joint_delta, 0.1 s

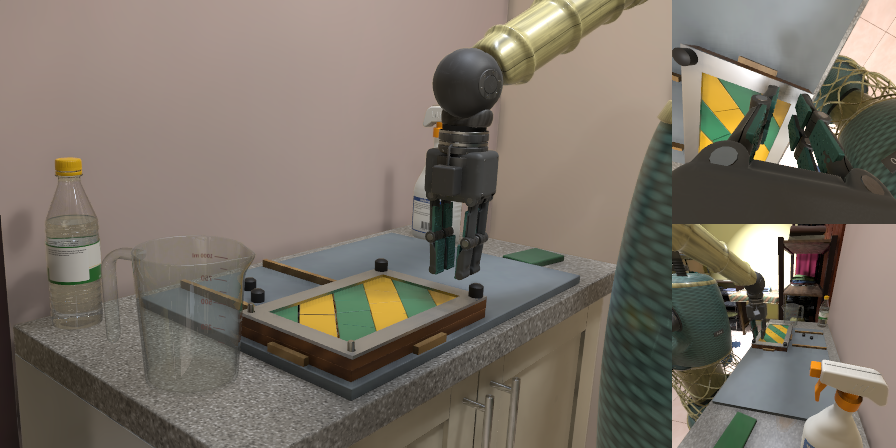R joints 138 23 64 131 -55 -62 -21, 446 39 91, -1 0 -100, -94 -33 1, 25. Torso joints 476. Camera -199 655 339, 81 -54 -23, -54 -84 3

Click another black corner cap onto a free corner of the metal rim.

R468468507434496483440512
